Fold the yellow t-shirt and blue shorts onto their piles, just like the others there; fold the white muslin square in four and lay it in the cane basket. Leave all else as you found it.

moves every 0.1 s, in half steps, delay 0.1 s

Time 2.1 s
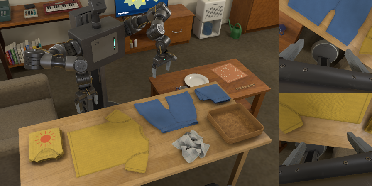C541 R422783552500600500425500434110e363699553 L533759606500600500425500434110e534684668

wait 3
Re500498498 Le504498499
hold
Re503492494 Le508492499
R500502500e503490494 L500502502e510490499
Re503488494 Le512488500
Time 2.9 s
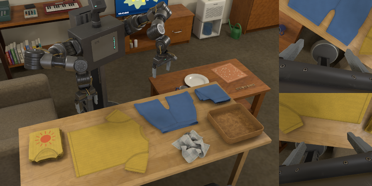C541 R422783552500600500425500434110e363698553 L533759606500600500425500434110e534684668

Re503490492 Le510490497
Re503488492 L500500500e510488497
Re505486493 Le513488496
Re505484491 Le513486496
Re505482491 Le513484496
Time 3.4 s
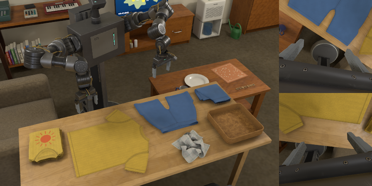C541 R422783552500600500425500434110e364695551 L533759606500600500425500434110e537681668

Re507482491 Le513484496
Re507482491 L500502500e513486494
Re508482489 Le513482494
Re508482489 Le513482494
Re509482491 Le513482494
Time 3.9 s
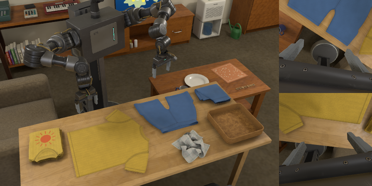C541 R422783552500600500425500434110e366691549 L533759606500600500425500434110e541677666

Re509482491 Le511484494
Re509482491 Le511484494
Re509482491 Le511484494
Re509482491 Le509482493
Re509482493 Le509482493
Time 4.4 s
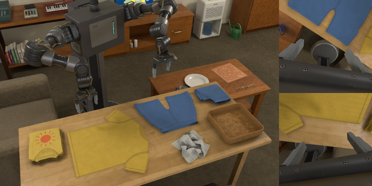C541 R422783552500600500425500434110e368686546 L533759606500600500425500434110e543672664

Re509482493 Le507484493
Re509484493 Le507486493
Re509484493 Le507484493
Re511482494 Le507484493
Re511482494 Le505484493
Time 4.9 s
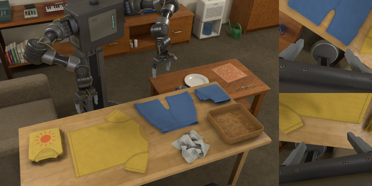C541 R422783552500600500425500434110e371681544 L533759606500600500425500434110e545668662

Re511482495 Le505484493
Re511482495 Le503484492
Re509484495 Le503484492
Re510484497 L500498500e503484492
Re510484497 Le503484492
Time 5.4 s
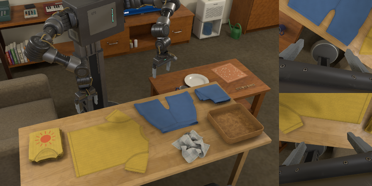C541 R422783552500600500425500434110e374677543 L533760606500600500425500434110e546664660

Re510486497 Le501486494
R500498500e508488499 Le501488494
Re506490499 Le501492496
Re504490499 Le501492496
Re504492499 Le500494498
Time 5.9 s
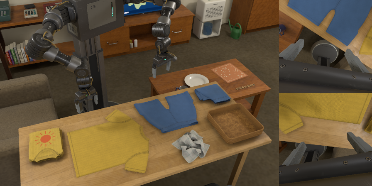C541 R422783552500600500425500434110e376673543 L533759606500600500425500434110e547661659

Re504492499 L500496500e500492498
Re504494501 Le500494498
hold
hold
Re500498500 Le500498500
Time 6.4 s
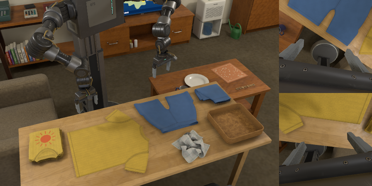C541 R422783552500600500425500434110e377672543 L533759606500600500425500434110e547659658

hold
hold
hold
hold
B502500496
B506500486
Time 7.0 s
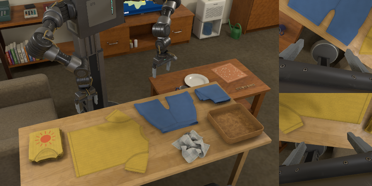C541 R422783552500600500425500434110e377672543 L533759606500600500425500434110e546659658

B511500471
R498500498 L499500496 B517499457
R497502495 L497502493 B522499447
L497500493 B526499437
R498502498 B528498432
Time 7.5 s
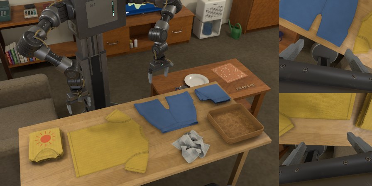C541 R409782547500600500417500444110e363672543 L526759587500600500417500444110e546659637

L498498500 B531498425
B531498425
B530498427
R498500500 B528498433
B525498439
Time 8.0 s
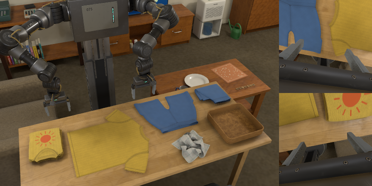C541 R379783541500600500405500468110e334672550 L502759548500600500405500468110e534659592

B520499450
L503498505 B516499463
R504496503 B511499475
B505500488
R506498501 L506500503 B507500498
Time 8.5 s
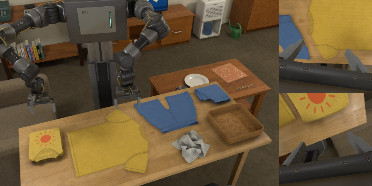C541 R359783542500600500401500485110e317672558 L482759527500600500401500485110e521659565

L503498505 B518500501
R502500498 B533500500
B545500501
B552500501
B558500501
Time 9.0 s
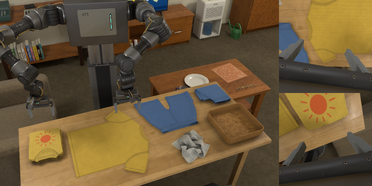C541 R361782530500600500401500485110e318672546 L484758516500600500401500485110e523659552

B557500500
B552500500
B544500500
B534500500
B521500500
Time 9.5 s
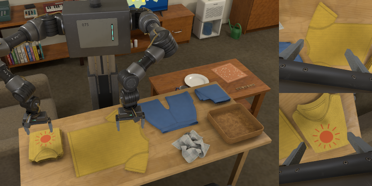C541 R365783501500600500401500485110e323672517 L488759486500600500401500485110e527659523

hold
hold
hold
hold
hold
